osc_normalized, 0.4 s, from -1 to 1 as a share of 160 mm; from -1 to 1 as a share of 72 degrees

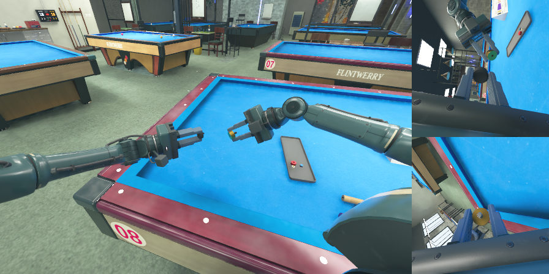R 526 -327 206, 56 57 -60, -60 -22 -77, 29. L 532 -195 236, 0 -100 0, 11 0 -99, 26. Base. Head -24 36. Camera 109 -36 554, 74 -33 -59, -41 -91 0

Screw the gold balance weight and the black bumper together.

[0.021, 0.402, 0.173, 0.194, -0.015, 0.014, 1.00, 0.000, 0.000, 0.000, 0.000, 0.000, 0.000, 0.99, 0.000, 0.000, 0.000, 0.000, 0.000]
